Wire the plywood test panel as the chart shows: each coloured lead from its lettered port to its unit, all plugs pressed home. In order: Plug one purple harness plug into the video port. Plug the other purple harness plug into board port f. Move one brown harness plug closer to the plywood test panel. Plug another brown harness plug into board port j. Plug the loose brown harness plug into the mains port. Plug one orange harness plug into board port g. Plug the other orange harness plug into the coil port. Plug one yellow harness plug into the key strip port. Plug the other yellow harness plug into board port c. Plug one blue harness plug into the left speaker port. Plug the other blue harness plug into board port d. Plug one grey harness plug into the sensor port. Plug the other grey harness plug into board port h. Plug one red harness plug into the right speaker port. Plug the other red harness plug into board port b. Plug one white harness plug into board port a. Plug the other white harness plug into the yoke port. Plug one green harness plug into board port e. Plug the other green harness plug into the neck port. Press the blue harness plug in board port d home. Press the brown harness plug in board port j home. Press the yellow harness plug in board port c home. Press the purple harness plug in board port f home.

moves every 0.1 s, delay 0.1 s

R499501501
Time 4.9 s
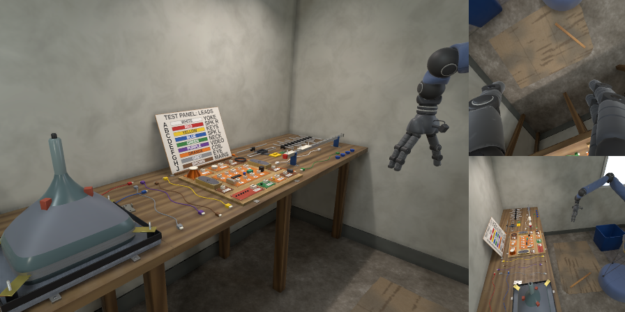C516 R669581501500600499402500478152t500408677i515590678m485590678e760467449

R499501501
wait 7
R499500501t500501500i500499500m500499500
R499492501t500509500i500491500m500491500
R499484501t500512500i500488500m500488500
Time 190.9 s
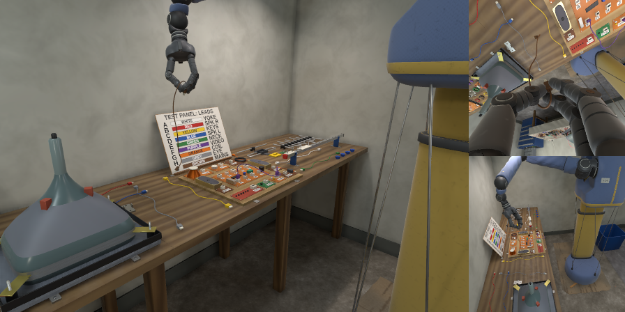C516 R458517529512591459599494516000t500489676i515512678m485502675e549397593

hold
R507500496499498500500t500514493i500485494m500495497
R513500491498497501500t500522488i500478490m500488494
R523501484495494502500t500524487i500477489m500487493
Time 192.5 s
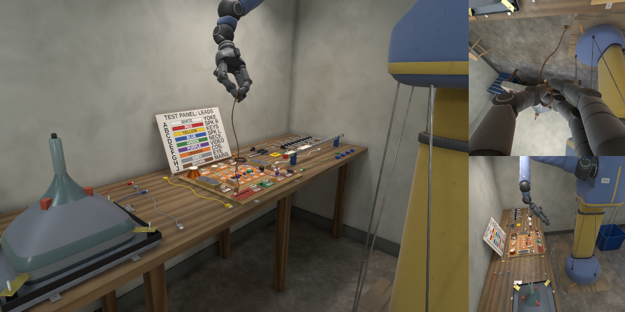C516 R512519488520570431576533556000t500490675i515513678m485500674e571393601

R543521493494489509500e504498501
R540529506496490510500e503495500
R538535517499490511500e504496500
R536538523500490511500
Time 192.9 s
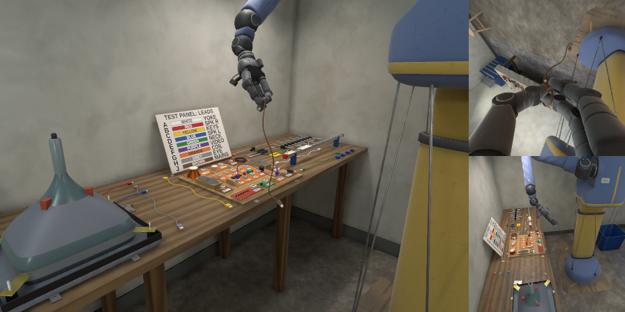C516 R529529487521567429562547563000t500490675i515513678m485500674e573392601

R536539524501490511500
R536539525502491511500
R536538525502490511500
R535536527503490510500e496502499
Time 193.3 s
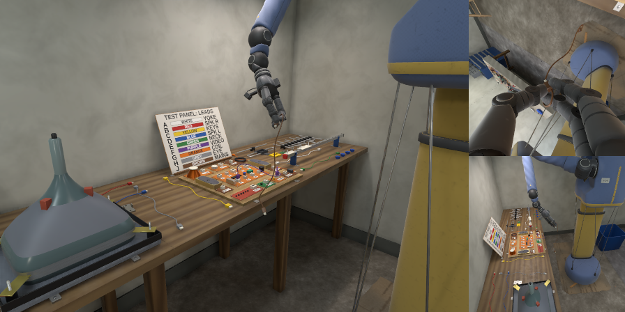C516 R544545498519571432544555571000t500490675i515513678m485500674e571390601

R534532531504490508500
R533527536505490507500
R534523540506489507500e499492497
R533519543506489506500e502491498
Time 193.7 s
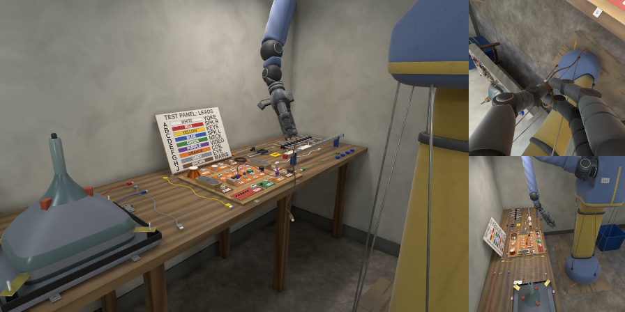C516 R558558512520576439526556579000t500490675i515513678m485500674e570389600

R533517545507489505500e502490498
R532517545507490504500
R532517544507489504500
R531517544507489504500e495496497
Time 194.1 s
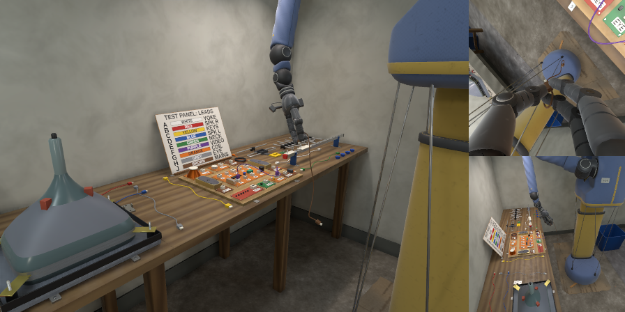C516 R572565531523583449510550586000t500490675i515513678m485500674e569386599

R529517543508489504500e496498498
R522516539510489503500e494500498
R512514534512489502500e488501496
R498512527515490501500e484502495
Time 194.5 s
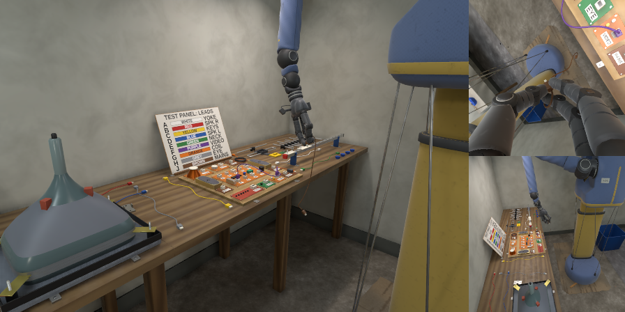C516 R583572549525589463493540591000t500491675i515513678m485500674e567386598

R486511521518491501500
R478510516520491500500
R474510515520491500500
R473510514520491500500
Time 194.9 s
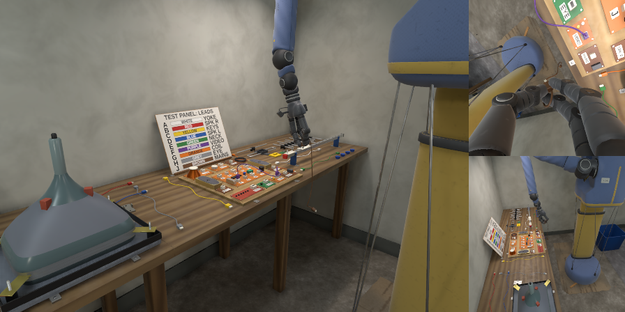C516 R577576559528595489480517597000t500491675i515513678m485500674e558389595

R473510514521491500500e472527493
R474510513521491500500
R473511513521491500500
R473512514520492499500
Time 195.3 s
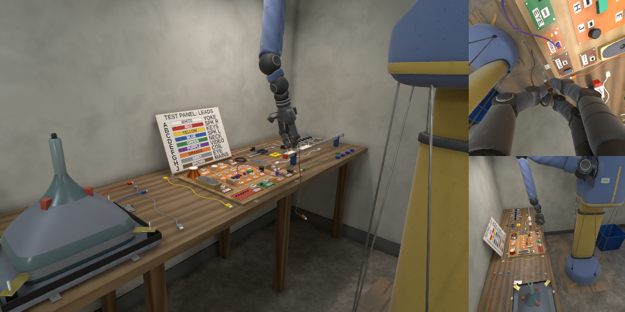C516 R567580567528594518468491594000t500491675i515513678m485500674e546400592

R471514514518492499500
R469517514515494500500
R467521515511496500500
R465524516507498500500
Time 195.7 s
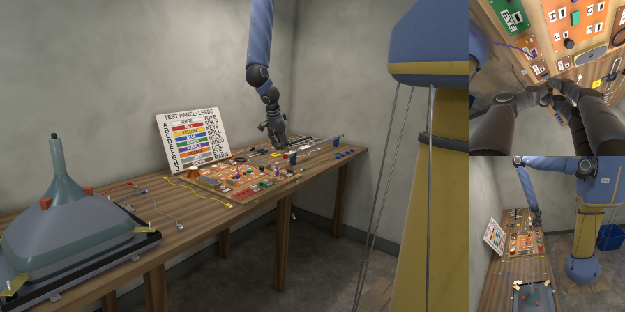C516 R555586574526587541459471587000t500491675i515513678m485500674e534415587

R465526517
R467525515
R472521512
R480515509
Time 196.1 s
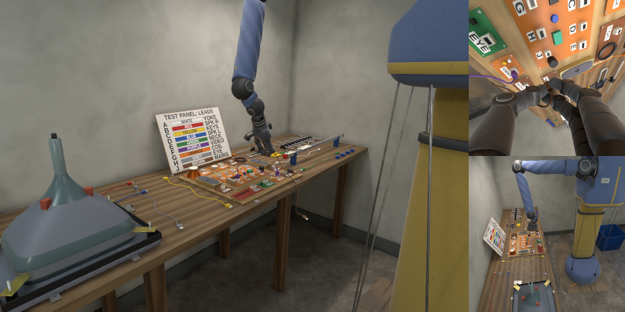C516 R541597581527585545458468585000t500491675i515513678m485500674e528423583

R488510505
R495504503
hold
hold
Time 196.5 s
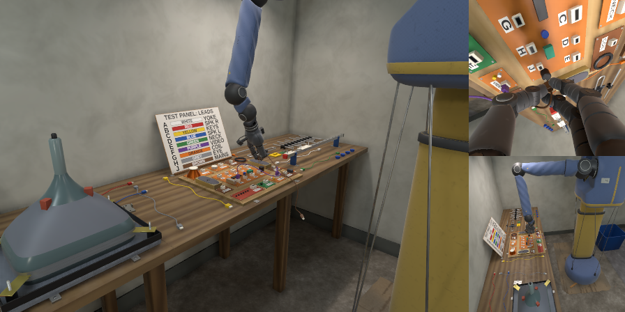C516 R536600584526585545458468585000t500491675i515513678m485500674e527425583

hold
hold
hold
hold
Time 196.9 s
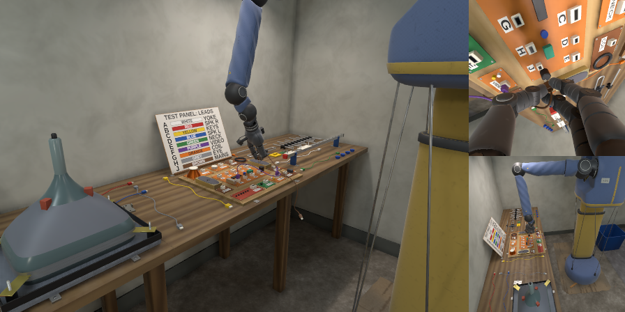C516 R536600584526585545458468585000t500491675i515513678m485500674e527425583

hold
hold
hold
hold
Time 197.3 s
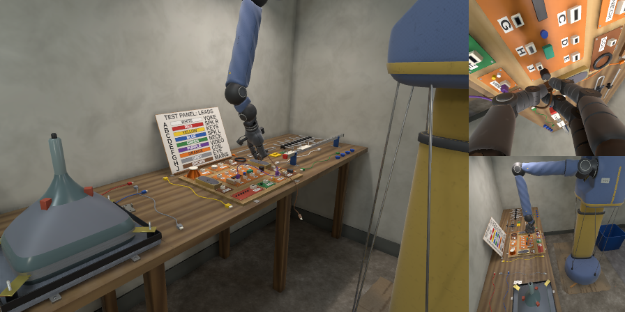C516 R536600584526585545458468585000t500491675i515513678m485500674e527425583

hold
hold
R500505498501500501500
R500510497502501502500
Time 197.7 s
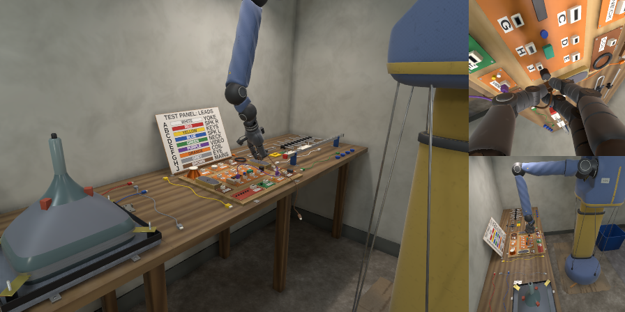C516 R536600584526585545458468585000t500491675i515513678m485500674e527426582

R499516495503502504500
R499520495504502505500
R501519496504502504500
R502516498
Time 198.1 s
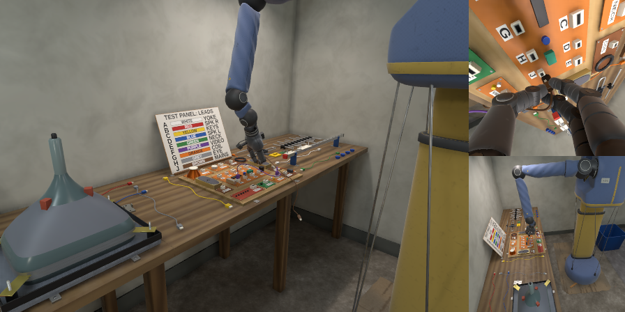C516 R535607582523584549462462584000t500491675i515513678m485500674e523434579

R502510500501500502500
R502506501
hold
R502501500
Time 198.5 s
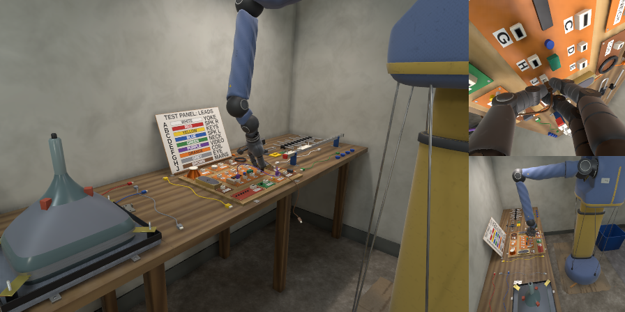C516 R535611582521584550463460584000t500491675i515513678m485500674e522436578

hold
hold
hold
hold
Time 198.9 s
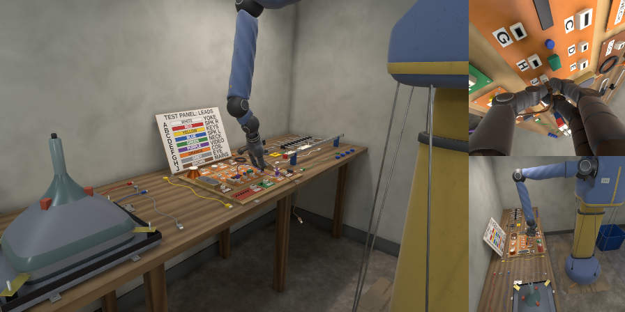C516 R535611582521584550463460584000t500491675i515513678m485500674e522436578

hold
hold
R502501500
R502502501
